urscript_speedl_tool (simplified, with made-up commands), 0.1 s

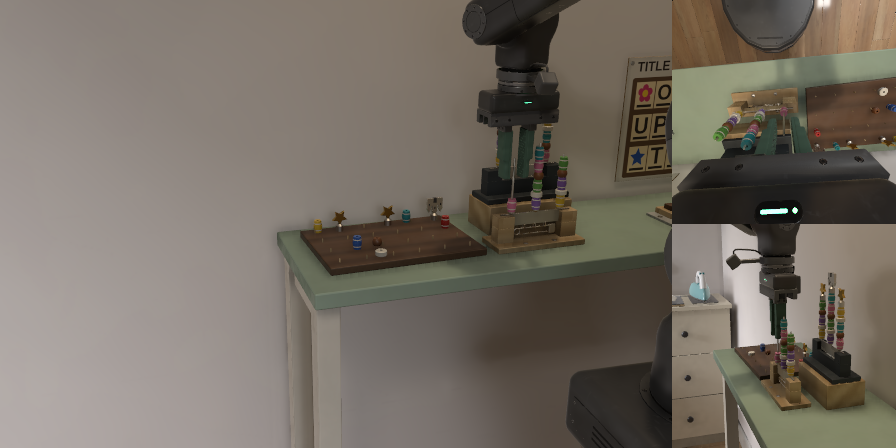R 267 298 1107, 0 100 1, -96 0 -27, 20. Camera 1262, 0 33 95, 100 1 0

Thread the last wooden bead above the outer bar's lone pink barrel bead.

speedl(in_tool([0.002, 0.002, -0.205, 0.00, 0.00, 0.00]), a=5)
rq_move(209)
